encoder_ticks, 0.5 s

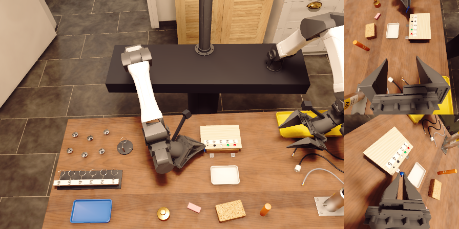R joints 18 52 70 49 44 70, 467 -7 83, -12 72 -68, 77 50 39, 9. L joints -18 29 94 61 45 81, 455 270 145, 17 -69 -71, -98 -20 -5, 75. Camera 937 -18 1008, -54 -10 -83, -6 100 -7
2255,2638,2841,2610,2548,2844,9,1843,2376,3121,2740,2560,2965,75

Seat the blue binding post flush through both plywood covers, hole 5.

2265,2649,2881,2647,2493,3087,0,1843,2376,3121,2740,2560,2965,75
